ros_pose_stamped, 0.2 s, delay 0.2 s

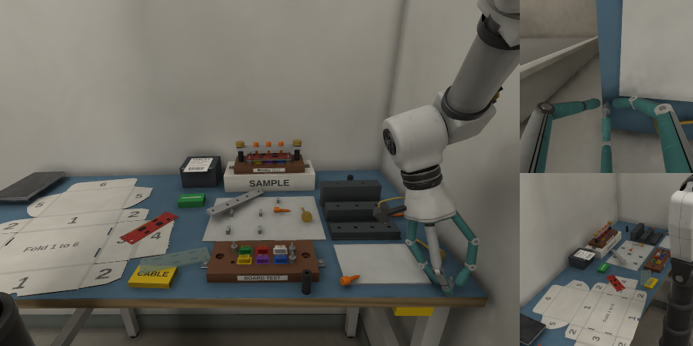R 222 -725 17, -16 -32 -93, 90 -44 0, 23, tips 0 -18 199, 15 9 200, -15 9 200. Base. Camera -218 -435 435, 91 11 -41, 10 -99 -4
pose: {position: {x: 0.2220, y: -0.7246, z: 0.0169}, orientation: {x: 0.833, y: 0.522, z: -0.157, w: 0.096}}
gripper: {position: 0.0229}
thumb: {thumb_x: 0.0000, thumb_y: -0.0179, thumb_z: 0.1994}
index: {index_x: 0.0155, index_y: 0.0094, index_z: 0.1995}
middle: {middle_x: -0.0151, middle_y: 0.0090, middle_z: 0.1995}
base: {forward: 0.0000, left: 0.0000, turn_left: 0.000}

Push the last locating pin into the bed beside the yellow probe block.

pose: {position: {x: 0.2224, y: -0.7245, z: 0.0168}, orientation: {x: 0.833, y: 0.522, z: -0.156, w: 0.096}}
gripper: {position: 0.0119}
thumb: {thumb_x: 0.0000, thumb_y: -0.0118, thumb_z: 0.1994}
index: {index_x: 0.0115, index_y: 0.0064, index_z: 0.1995}
middle: {middle_x: -0.0111, middle_y: 0.0060, middle_z: 0.1996}
base: {forward: 0.0000, left: 0.0001, turn_left: 0.000}
